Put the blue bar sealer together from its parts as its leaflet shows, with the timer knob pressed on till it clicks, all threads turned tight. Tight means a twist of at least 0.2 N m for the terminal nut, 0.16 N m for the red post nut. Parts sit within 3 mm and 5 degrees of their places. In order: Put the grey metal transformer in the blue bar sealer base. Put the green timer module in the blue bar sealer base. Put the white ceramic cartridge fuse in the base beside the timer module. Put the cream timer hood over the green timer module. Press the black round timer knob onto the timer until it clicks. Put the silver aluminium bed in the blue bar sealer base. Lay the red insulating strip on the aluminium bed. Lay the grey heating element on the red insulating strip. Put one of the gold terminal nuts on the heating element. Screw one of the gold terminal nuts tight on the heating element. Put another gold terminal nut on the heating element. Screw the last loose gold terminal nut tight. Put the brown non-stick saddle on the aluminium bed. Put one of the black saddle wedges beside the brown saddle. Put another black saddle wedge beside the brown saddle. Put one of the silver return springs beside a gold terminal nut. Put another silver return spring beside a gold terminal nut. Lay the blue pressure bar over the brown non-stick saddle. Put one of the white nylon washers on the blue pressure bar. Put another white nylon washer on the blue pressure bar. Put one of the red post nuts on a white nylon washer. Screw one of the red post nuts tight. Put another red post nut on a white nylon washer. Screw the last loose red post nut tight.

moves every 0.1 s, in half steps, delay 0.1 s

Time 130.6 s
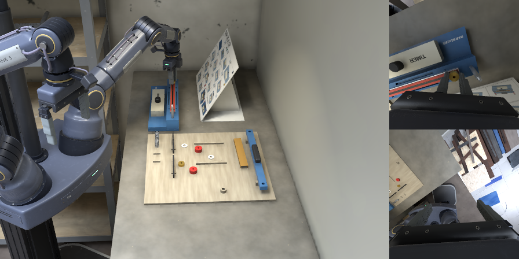C534 R424660480500600500454500411110e355634496 L475768736500600500548500588023e454676669

L498498502500622500500
L498498502500620500500
L498498502500620498500
L498498500500620498500
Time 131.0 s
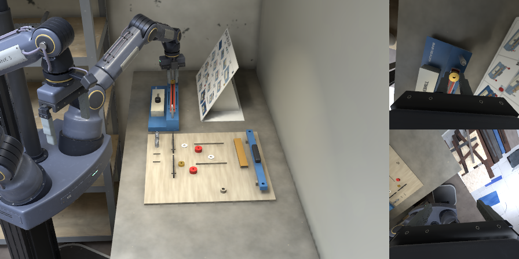C534 R424660480500600500454500411110e355634496 L475768737500600500599500517023e450675671

L498498500502622498500
L498498500502620498500
L498498500500620500500
L498498500500620500500
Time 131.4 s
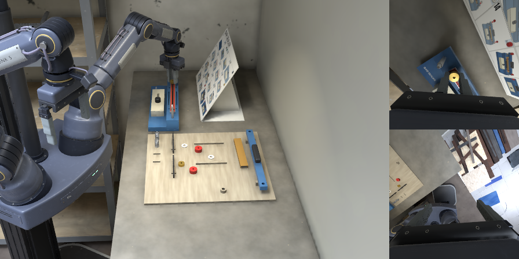C534 R424660480500600500454500411110e355634496 L475768737500600500575500434022e446673673

L498498500500622500500
L498498500502620500500
L498498500502620500500
L498498500500622500500
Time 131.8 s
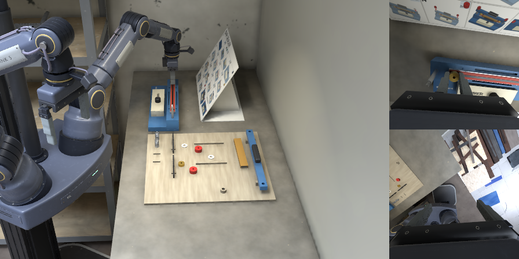C534 R424660480500600500454500411110e355634496 L475768736500600500496500400022e442673676

L498498500500622500500
L498498500500620498500
L498498500500620498500
L498496500502622500500
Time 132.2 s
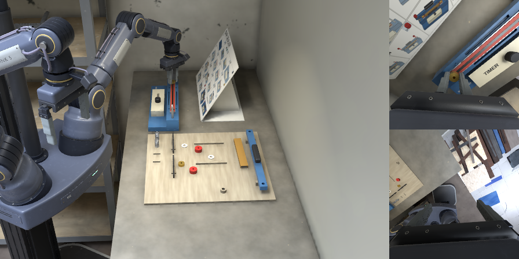C534 R424660480500600500454500411110e355634496 L475768736500600500420500440022e438673678

L498496502502622500500
L498496502500614498510
L498496502500584498509
L498496502502552498500
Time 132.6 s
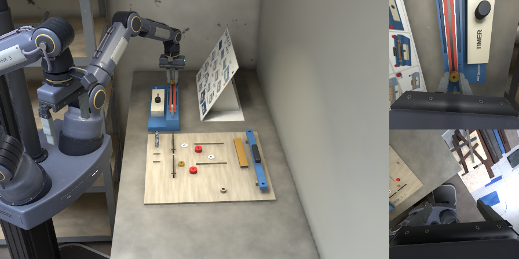C534 R424660480500600500454500411110e355634496 L475768736500600500403500522022e434673680

L498496502502522500500
L498498498500506500500
hold
hold
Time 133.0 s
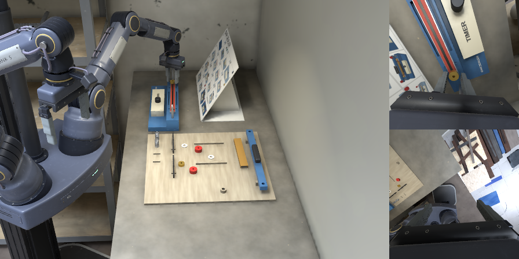C534 R424660481500600500454500411110e355634496 L475768737500600500411500545031e433673681

hold
hold
hold
L498498498500450500500
L498498498500402500500
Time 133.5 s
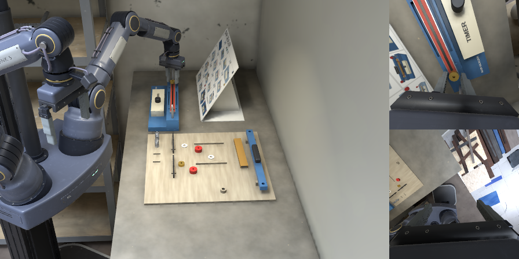C534 R424660480500600500454500411110e355634496 L475768737500600500409500542031e433673681

L500498498500382500500
L498498500500378500500
L498498500500380500500
L498500498500376500500
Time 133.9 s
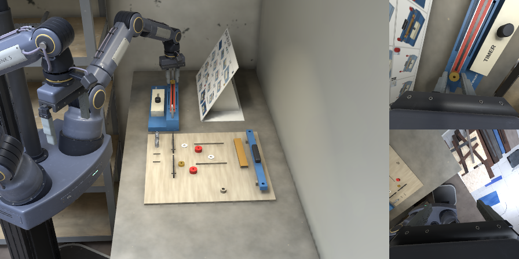C534 R424660480500600500454500411110e355634496 L475768737500600500410500457031e436673679

L498500498500380500500
L498498498500380500500
L498498500500380500500
L498498500500378500500
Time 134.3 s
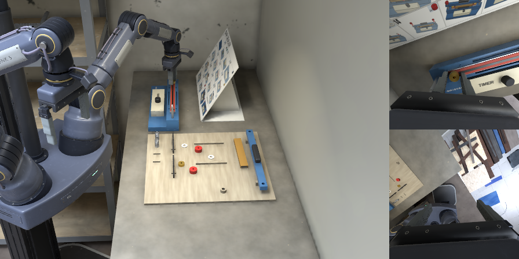C534 R424660480500600500454500411110e355634496 L475768737500600500476500403031e441673676

L498498498500380500500
L498498498500378500500
L498498498500380500500
L498498500500380498500
